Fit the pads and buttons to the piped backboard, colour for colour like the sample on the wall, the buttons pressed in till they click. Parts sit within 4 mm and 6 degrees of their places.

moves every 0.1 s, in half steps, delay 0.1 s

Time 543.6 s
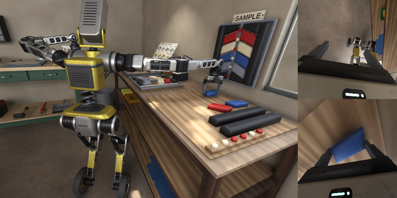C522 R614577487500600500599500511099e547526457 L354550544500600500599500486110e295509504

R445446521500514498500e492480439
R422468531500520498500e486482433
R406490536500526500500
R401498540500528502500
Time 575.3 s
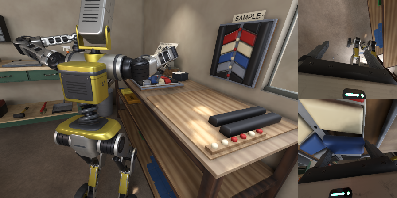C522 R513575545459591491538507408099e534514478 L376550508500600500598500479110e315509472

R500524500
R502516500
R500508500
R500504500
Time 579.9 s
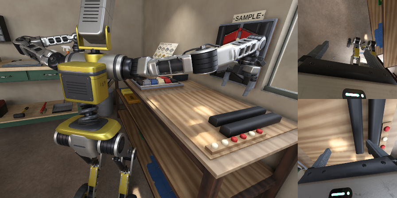C522 R608547408491599507539510408110e548506377 L376550508500600500598500479110e315509472

R557486421502502492500
R548490435502500494500
R535494452
R524498467500500498500
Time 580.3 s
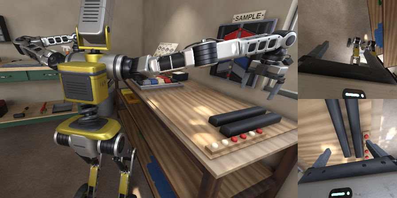C522 R620544391495599509539511408110e553506385 L376550508500600500598500479110e315509472

R513500483
R504500492
R502500498
hold
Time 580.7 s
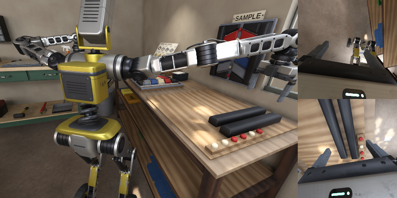C522 R622544388496599510539510408110e554506388 L376550508500600500598500479110e315509472

hold
hold
R500520500500500500462
R500542498
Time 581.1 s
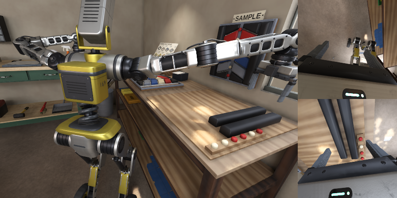C522 R622546388496599509539510408108e554507387 L376550508500600500598500479110e315509472

R502564498
R502578500
R502590502
R502590500
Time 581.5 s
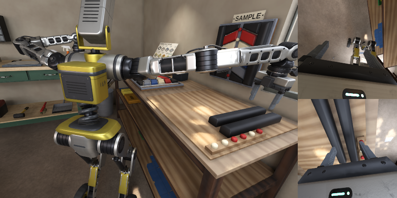C522 R622562388496599509539510408072e553514382 L376550508500600500598500479110e315509472

R500574500
R500554500500500498500
R500532500
R500518500
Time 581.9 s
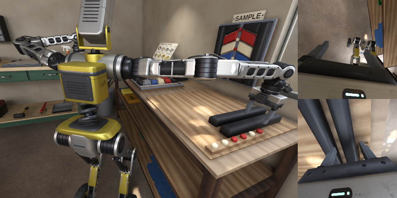C522 R623574388496599510539510408072e552518379 L376550508500600500598500479110e315509472

R500518500
R500522500
R500520500
R502512500
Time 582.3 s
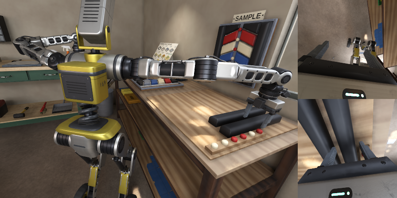C522 R622579388496599510539510408072e553519379 L376550508500600500598500479110e315509472

hold
R500500500
hold
hold
R500500500500500500460
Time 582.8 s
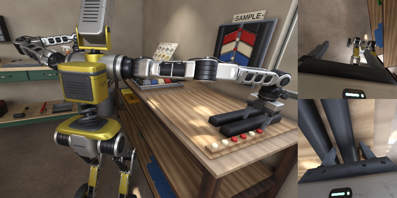C522 R623579388496599510539510408072e553520379 L376550508500600500598500479110e315509472

R500500500500500500460
R500500500500500500460
R500500500500500500490
R500496500500500500490
R500476500500500500490
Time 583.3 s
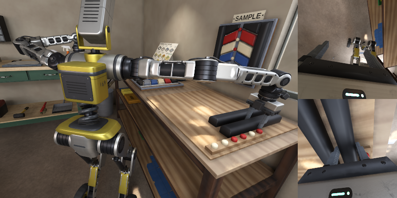C522 R623579388496599510539510408049e553520379 L376550508500600500598500479110e315509472

R498452502
R494430508
R485420521e490470491
R467434550e479474477
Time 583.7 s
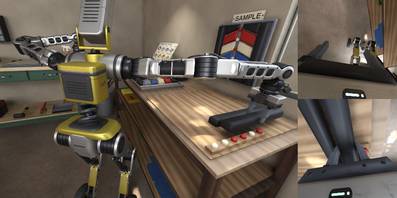C522 R622568389496599509539510408049e551514379 L376550508500600500598500479110e315509472

R449458577502500502500
R440480591504500502500
R438492594
R436496594
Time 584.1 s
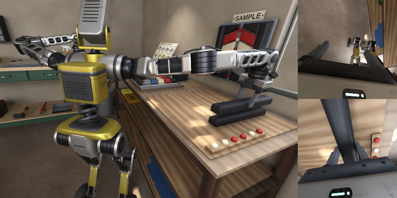C522 R609560408496599510539511408049e546510373 L376550508500600500598500479110e315509472

R436498594504500502500
R438500594
R438502594e510506509
R438500596504500502500
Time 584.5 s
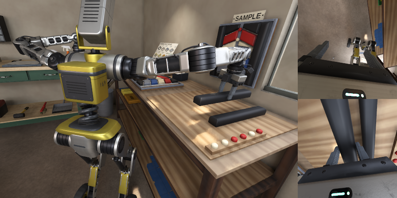C522 R598560426496599511538512408049e546509373 L376550508500600500598500479110e315509472

R438498596
R438500594
R438500594502500502500
R438500594
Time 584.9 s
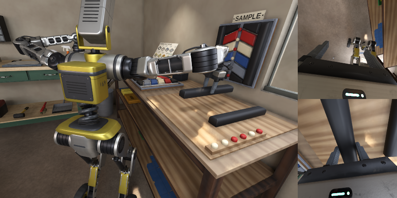C522 R584560446495599513538513409049e550510379 L376550508500600500598500479110e315509472

R438500592504500502500
R438498592
R438498592
R438500594502500500500
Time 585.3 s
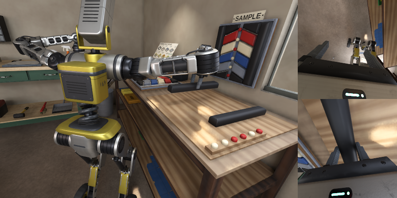C522 R571559467494599514538515409049e558515391 L376550508500600500598500479110e315509472

R438500594
R438498592502500502500
R440498595504498502500
R440498595e507564617
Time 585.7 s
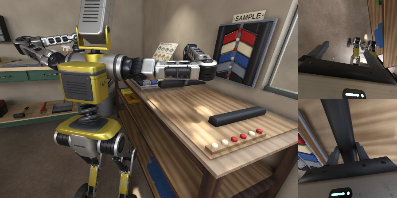C522 R556560490493599516538517409049e564529413 L376550508500600500598500479110e315509472

R438498594502500500500e495550618
R436498594e485536613
R438502592502500500500e478526605
R438506592504500502500e474508593
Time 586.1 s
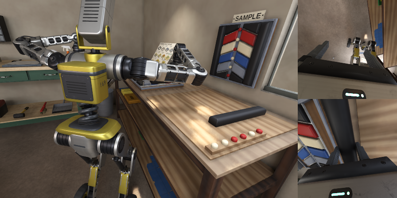C522 R542560510493598517538518409049e561537438 L376550508500600500598500479110e315509472

R440510591
R447520579
R456532563
R476538539
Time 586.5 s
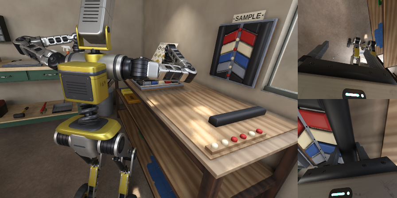C522 R532563526492598517538519409049e555539455 L376550508500600500598500479110e315509472

R491538515502500500500
R500526502
R500512498
hold
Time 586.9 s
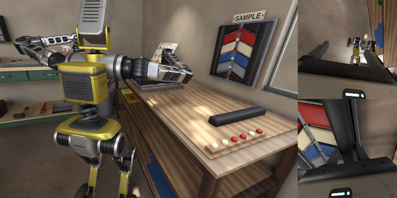C522 R530569529493598519537520409049e554542455 L376550508500600500598500479110e315509472

hold
hold
R500514500
R500528500
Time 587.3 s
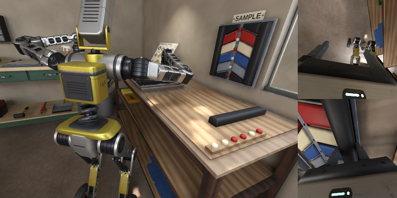C522 R530572529492598518537520409049e554542455 L376550508500600500598500479110e315509472

R500530498
R500524498
R500518500
R500512500
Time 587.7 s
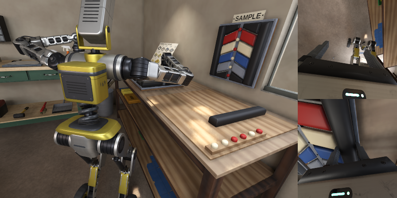C522 R530577529493598518538520409049e554544453 L376550508500600500598500479110e315509472

R500506500
hold
hold
R500500500500500500512
hold
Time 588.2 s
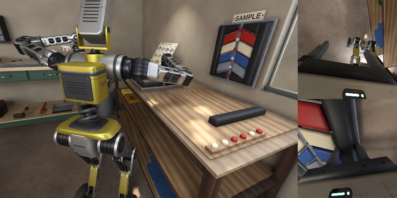C522 R530577529493598518538520410062e554544453 L376550508500600500598500479110e315509472

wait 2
R500500500
R500498500
R500484498
R502464494500498500500
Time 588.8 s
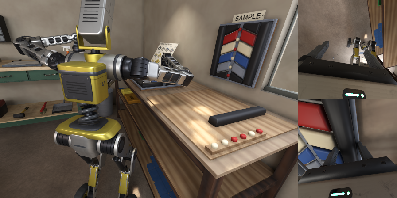C522 R530577529493598518538520409061e554544453 L376550508500600500598500479110e315509472

R512458475500492500500
R525466443500484498500
R539480418498478498500
R546492405496474500500
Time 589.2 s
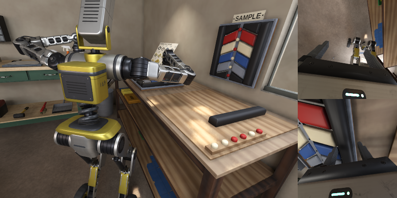C522 R535569518492598517547519414061e559540444 L376550508500600500598500479110e315509472

R546500401496472500500
R546502399496472498500
R546502399496472498500
R548502399496472498500
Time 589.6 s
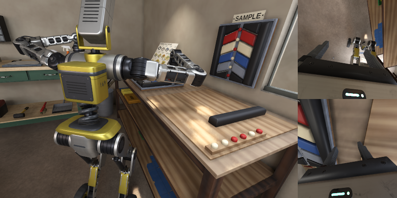C522 R545569496490599513564516425061e564534421 L376550508500600500598500479110e315509472

R548502399496472498500
R548500399496472498500
R548500399496472498500
R548500399496472498500e464438406
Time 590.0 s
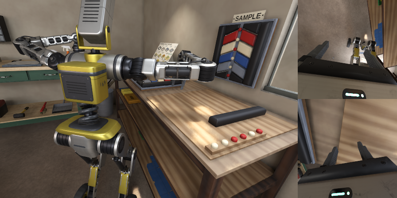C522 R555569474490599509579513440061e561518398 L376550508500600500598500479110e315509472

R548502399498472498500e459454417
R548502399498472498500
R548502399498470496500
R548500401498470496500
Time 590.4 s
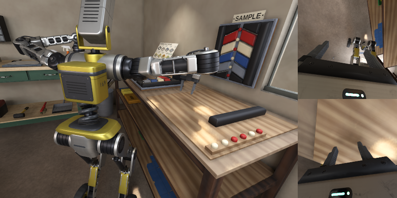C522 R564570455490599506589512455061e551509380 L376550508500600500598500479110e315509472

R548500401496472496500
R548502399496472496500
R548502399498472496500e459498455
R548500399498472496500
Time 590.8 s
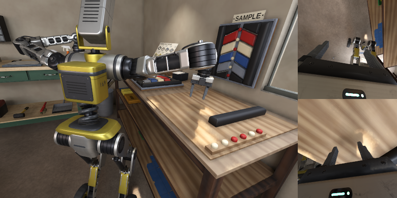C522 R575570433492600503597508475061e541506369 L376550508500600500598500479110e315509472

R548500401498472496500
R550500401498470496500
R550502399498470496500
R548502401500472496500
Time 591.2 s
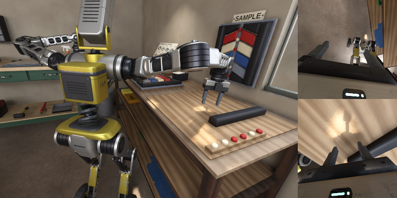C522 R585570411494600501600506496061e534507363 L376550508500600500598500479110e315509472

R548502401500472496500e485516483
R548500401498472496500e491518487
R548500401498472496500e496516492
R548502401500470496500
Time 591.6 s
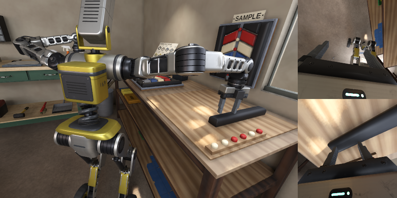C522 R596570390497600500599503517061e532510360 L376550508500600500598500479110e315509472

R546504407500472496500
R541504418500476496500
R532508440500482496500
R520514465498490498500
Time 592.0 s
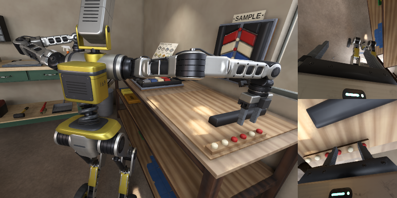C522 R605571369499600501593500536061e534514361 L376550508500600500598500479110e315509472

R511516485498494498500
R504510496
R500504500500500500500
hold
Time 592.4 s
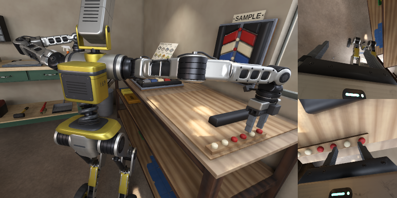C522 R607574367500600500592500539061e535515361 L376550508500600500598500479110e315509472

hold
hold
R500498500500500500474
hold
R500500500
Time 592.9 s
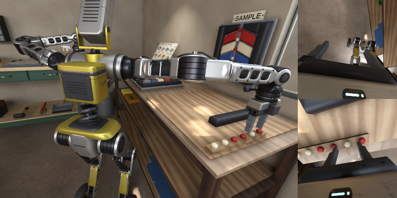C522 R607573367500600500592500539035e535515361 L376550508500600500598500479110e315509472

hold
R500502500
R500514502
R498526502
R500526502
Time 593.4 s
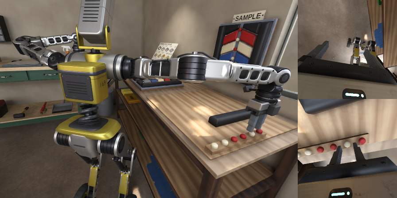C522 R607576367500600500592500539035e535516361 L376550508500600500598500479110e315509472

R500520500
R500514500
R500508500
hold
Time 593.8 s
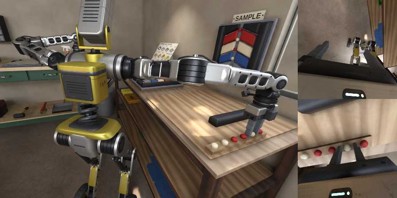C522 R607580367500600500592500538035e535517361 L376550508500600500598500479110e315509472

hold
R500500500500500500465
hold
hold
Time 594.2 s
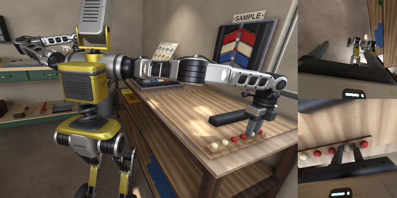C522 R607580367500600500592500539020e535517361 L376550508500600500598500479110e315509472

hold
R500496500
R500478500
R498458504
R487446523e488480495
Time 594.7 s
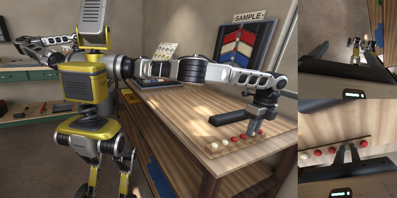C522 R607577367500600500592500539020e535515361 L376550508500600500598500479110e315509472

R475446547
R464462570
R457482588
R452496593
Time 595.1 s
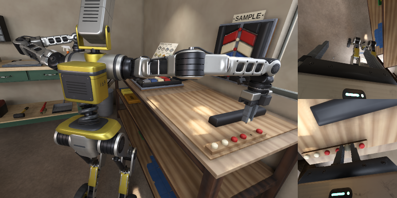C522 R601567379500600500592500539020e531510359 L376550508500600500598500479110e315509472

R450500595
R450500595e500496502
R452500597e510500507
R452502597
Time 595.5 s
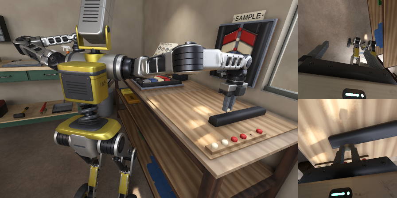C522 R590567400500600500592500538020e531508360 L376550508500600500598500479110e315509472

R452502595
R452500595
R452500595
R450500595
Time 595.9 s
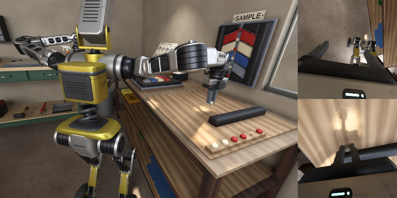C522 R579567421500600500592500538020e536506365 L376550508500600500598500479110e315509472

R450500595e546508541
R452500595
R452502595
R452502595
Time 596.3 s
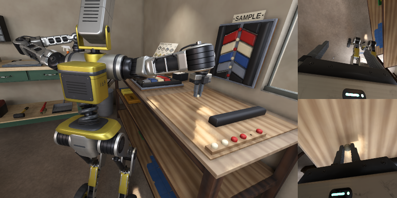C522 R569567441500600500592500539020e547508375 L376550508500600500598500479110e315509472

R452500595
R452500595
R450500595
R450500595
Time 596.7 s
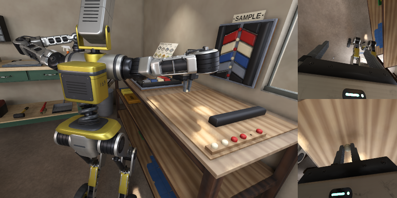C522 R558567462500600500592500539020e559516393 L376550508500600500598500479110e315509472

R452500595
R452502595
R452502595
R452500595e494560628
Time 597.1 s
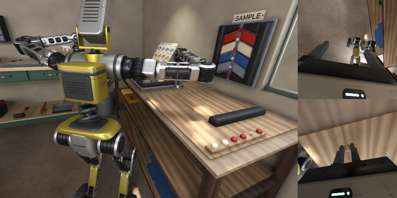C522 R548567483500600500592500538020e564532419 L376550508500600500598500479110e315509472

R450500595e487528615
R448500597e482504605
R450500595e476486599
R452502595e470478592
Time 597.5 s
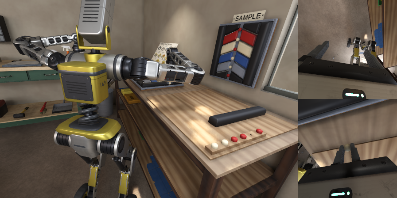C522 R537567504500600500592500538020e560535443 L376550508500600500598500479110e315509472

R452502595e465472588
R452500595e457476588
R452500595
R452502595
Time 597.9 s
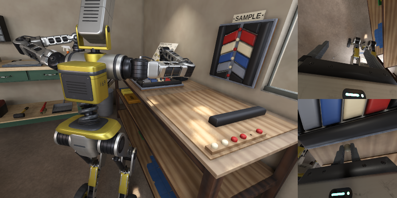C522 R525567527500600500592500538020e551530462 L376550508500600500598500479110e315509472

R452502595
R452502597
R452502595
R457506588
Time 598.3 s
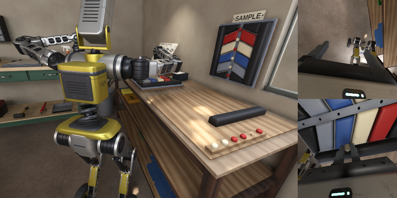C522 R516567545500600499592500538020e533528480 L376550508500600500598500479110e315509472

R463510576
R475516553
R486522529
R497520512
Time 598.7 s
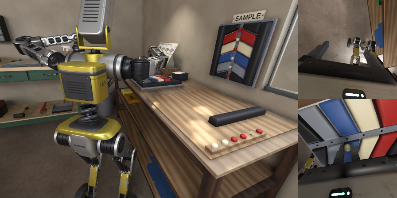C522 R509569559500600500592500538020e517525489 L376550508500600500598500479110e315509472

R502512504500500500500
R502506500
hold
R500502500
